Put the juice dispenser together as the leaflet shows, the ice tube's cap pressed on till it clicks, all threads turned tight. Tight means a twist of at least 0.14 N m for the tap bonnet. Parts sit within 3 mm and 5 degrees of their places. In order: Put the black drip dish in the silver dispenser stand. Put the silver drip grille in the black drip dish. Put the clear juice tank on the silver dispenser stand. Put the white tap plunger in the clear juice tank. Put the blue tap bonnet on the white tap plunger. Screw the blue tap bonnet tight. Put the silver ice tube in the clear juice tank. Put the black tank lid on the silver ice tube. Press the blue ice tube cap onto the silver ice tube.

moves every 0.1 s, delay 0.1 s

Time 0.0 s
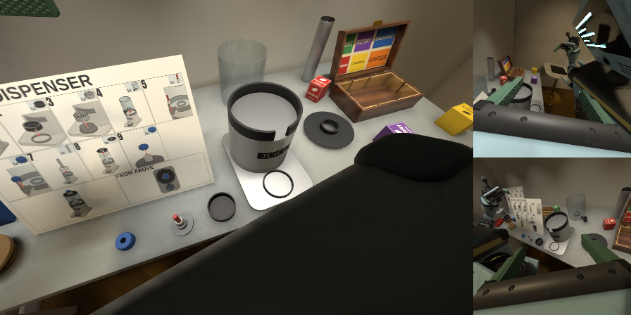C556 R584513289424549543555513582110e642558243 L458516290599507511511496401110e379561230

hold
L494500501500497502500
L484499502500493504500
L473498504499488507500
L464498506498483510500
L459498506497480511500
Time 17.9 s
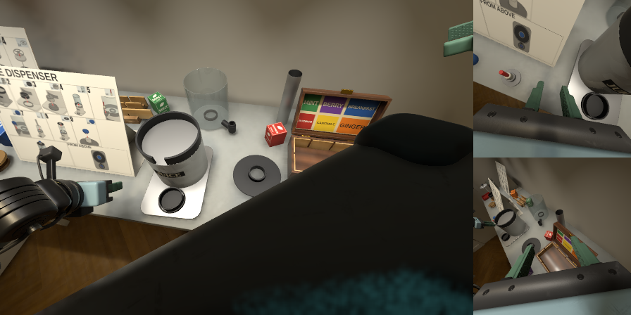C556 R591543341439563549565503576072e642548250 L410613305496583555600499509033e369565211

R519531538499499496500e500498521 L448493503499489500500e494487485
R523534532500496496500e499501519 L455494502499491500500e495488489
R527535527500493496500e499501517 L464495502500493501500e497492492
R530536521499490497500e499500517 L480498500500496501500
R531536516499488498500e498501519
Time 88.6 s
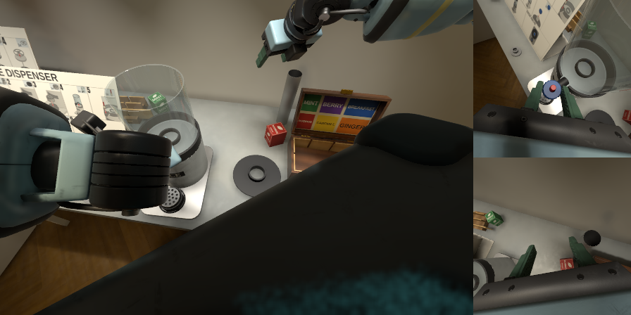C556 R523569374478581554593500537065e608522319 L451585302464578552582500557035e397519257

L501501500500538500500
L502501499500540500500
L502501499500540500500e465505458
L502501499499540500500
L502502499499538500500e480495466
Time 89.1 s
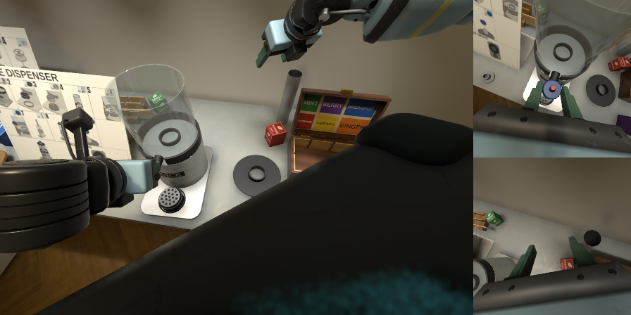C556 R523569374478581554593500537065e608522319 L452585303507578563599500489035e379520237

Re500500500 L502502499500532499500e490489475
L501502500500528499500
L501501500500526500500
L500501500500523500500
L500501501500521500500
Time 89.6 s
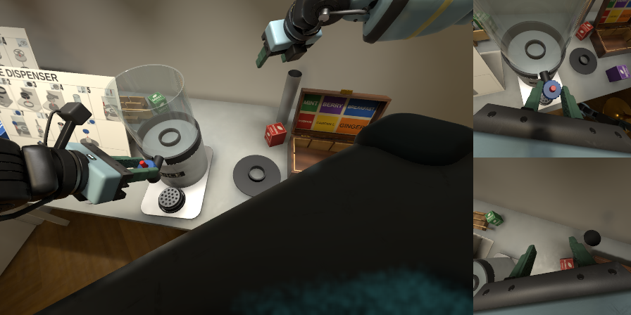C556 R523569374478581554593500537065e608522319 L452585302540578549577500437035e375515228

L500501501500520500500e492521499
L500501501501522500500e490538501
L500501500501526500500e491546503
L500500500501529500500e497542509
L501500500501527500500
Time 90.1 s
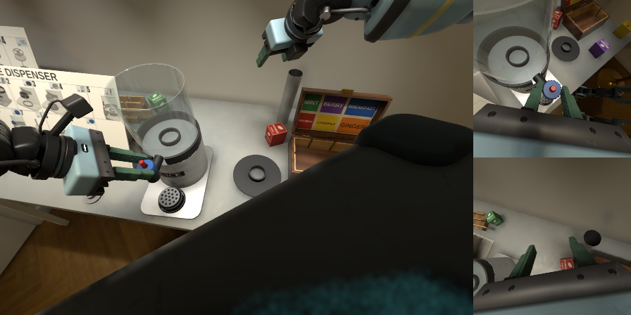C556 R523568374478581554593500537065e608521318 L452585302557578527543500410035e372533229

L501500500501523500500
L501500500500515500500
hold
hold
L501500500500491500510
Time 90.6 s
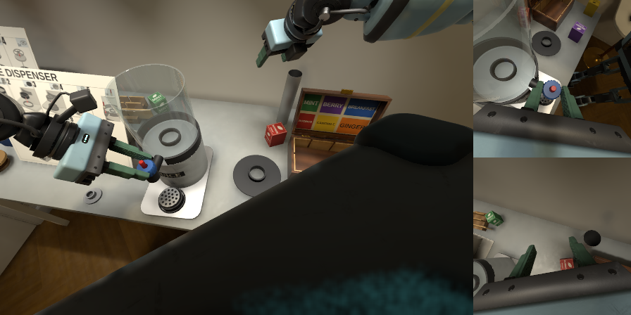C556 R523568374478581554593500537065e608521319 L452585302562578509515500401035e374537233

L500500501500482500500
L500500501500476500500e495483486
L499501500500472500500
L499500500500472500500
L499500501500474500500e503476496
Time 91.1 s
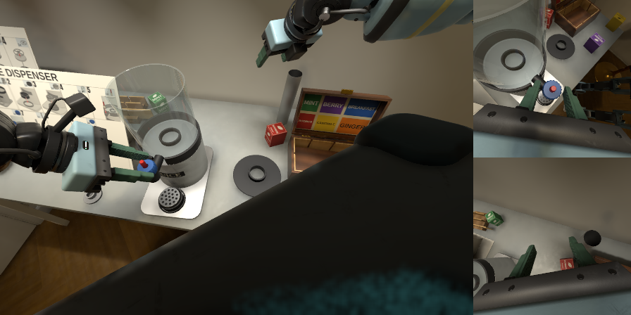C556 R523568374478581554593500537065e608522319 L452585302553578533552500415045e372528227

L500500501499475500500e505474500
L500500500499475500500
L499500500500475500500
L499501500500474500500
L499500501500472500500e507501516
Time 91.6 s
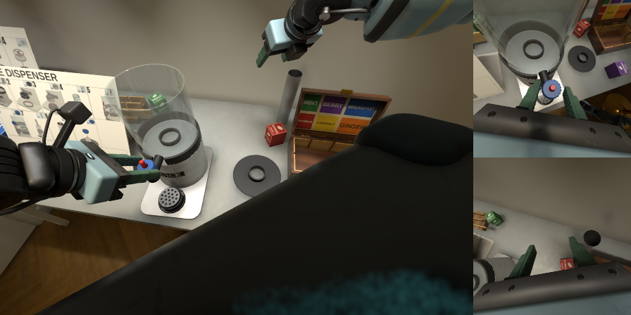C556 R523568374478581554593500537065e608522319 L452585302535578552583500444045e374521228

L498500501500468500500
L498499501500464500500e520500533
L498500501499461500500
L498500501500460500500e534495543
L498500500500459501500
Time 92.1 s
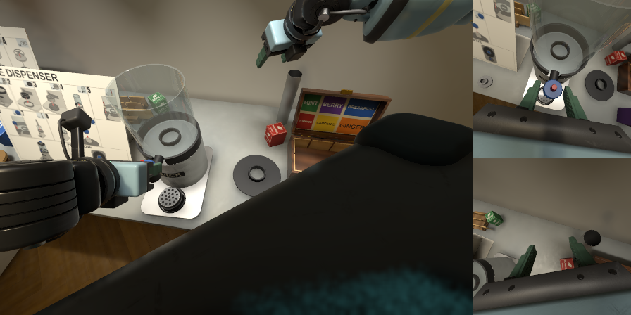C556 R523569374479581554593500537065e608521319 L451585303494578563599500510045e386521247

L498500500499460501500
L499500499499467500500e532501529
L500500499500476500486
L500500499500487500500
L499500500499498500500
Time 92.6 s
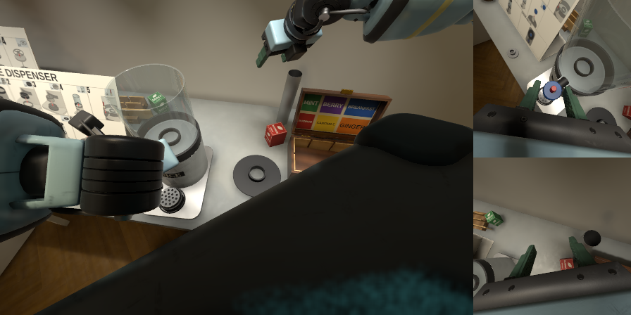C556 R523569374479581554593500537065e608521318 L451584302460578549577499564038e400521260

L499501500499508500492
L500501500500517500500
L501501500500527500500e478497479
L501501500500534500504
L502501500500536500500
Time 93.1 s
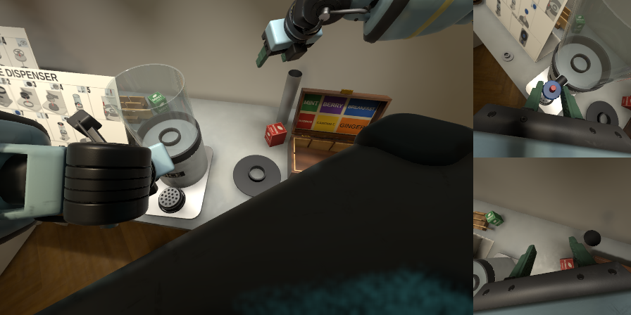C556 R523569374478581554593500537065e608522319 L451585303476578558592500538035e390521251

L502502499500537500500e468502462
L502502499500538500500
L502502499499537500500
L502502499499534500500e483497470
L501502499499532499500e491487477
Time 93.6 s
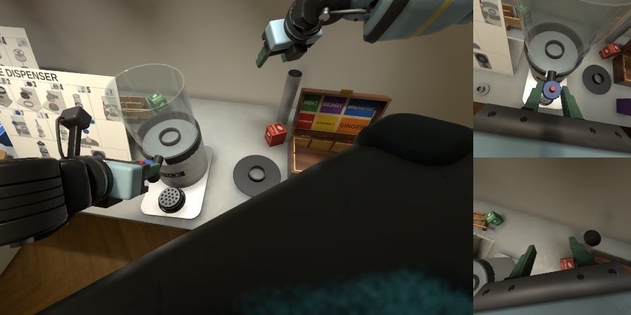C556 R523569374478581554593500537065e608522319 L452585303514578561597500477035e377522235

L501502499500529499500
L501501500500525500500
L501501500500523500500
L501501501500522500500
L501501501501523500500e495523502
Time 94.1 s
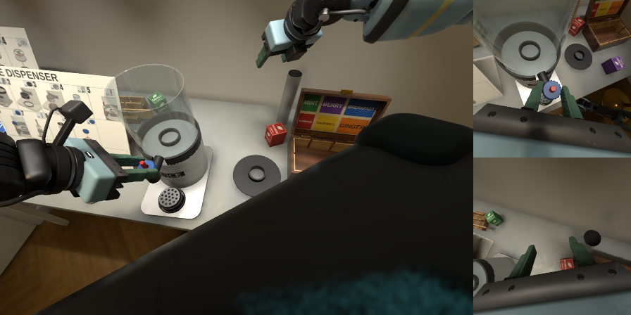C556 R523569374478581554593500537065e608522319 L452585302545578543569499428035e374520227

L501501500501524500500e493537503
L501501500501525500500e495538505
L501501500501525500500
L502501500501524499500
L502501500501519500500
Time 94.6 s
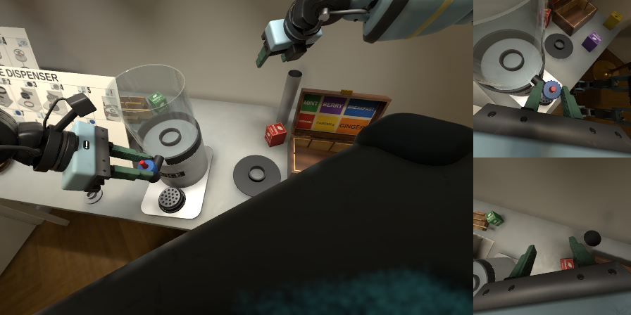C556 R523569374479581554593500537065e608522319 L452585302560578519532499405035e373535231

L502501500501513500500
L502501499501508500500
hold
hold
L502501500500501500513
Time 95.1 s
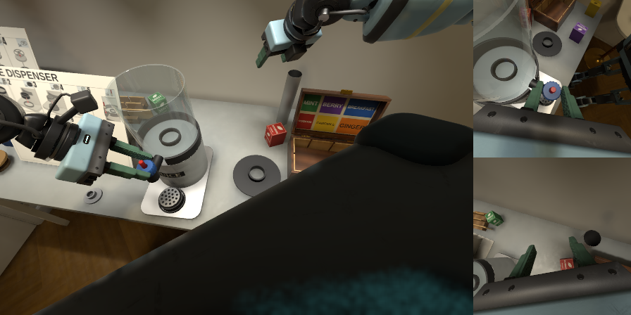C556 R523569374478581554593500537065e608522319 L452585302562578511517500401035e374537233

hold
hold
L500500500
hold
hold
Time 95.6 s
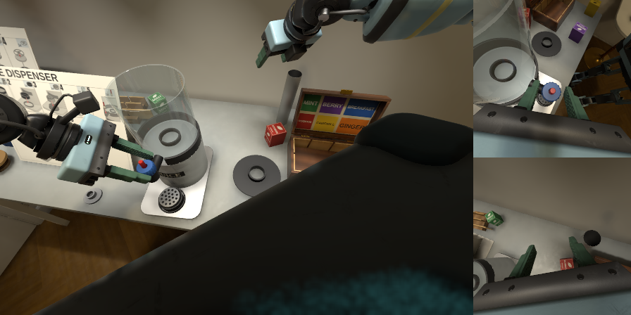C556 R523569374478581554593500537065e608522319 L453586302562578510516500401048e374537233

hold
L498499500
L497499500500500500483
L497500500
L499501500
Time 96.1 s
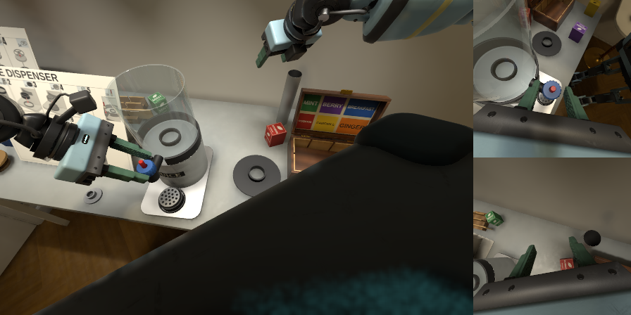C556 R523569374478581554593500537065e608522319 L452585302562578510516500401036e373537233

hold
L500501500499500500493
hold
L500501500500500500504
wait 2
L501501500500500500506
L502501500500499500500
hold
L502501499
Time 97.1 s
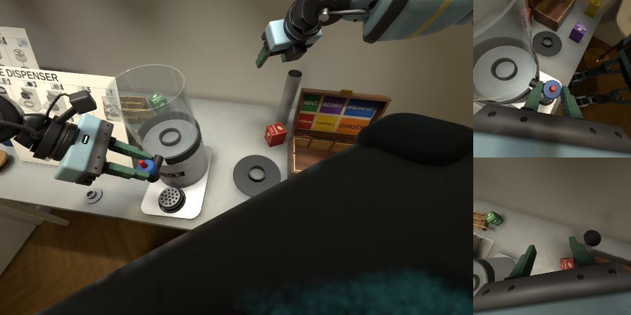C556 R523569374478581554593500537065e608522319 L452585302562578511517500401035e373537233

hold
hold
L501501500
hold
hold
L501501500499500500513
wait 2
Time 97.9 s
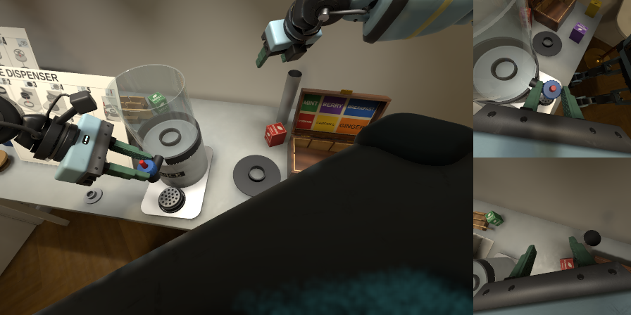C556 R523569374478581554593500537065e608522319 L452586302562578510517500401048e373537233

hold
hold
hold
R511503507 L500489500
R523506514500501500500 L501476499
R534509519499503500500 L505466496500499500500
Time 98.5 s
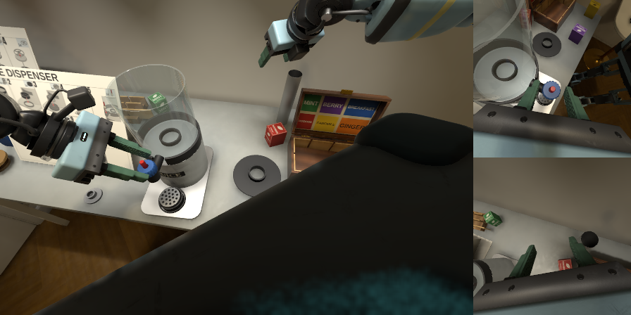C556 R528570377479581554593500536065e611524317 L453580302562578510517500401048e374535233

R539510522499503499500 L511464492500497500500
R536509521499502499500 L524478484500493501500e501478496
R528507516 L536497478500489501500e503479499
R516504509500501500500 L542511482500486501500e509480509
L542518492500485500526e518478521
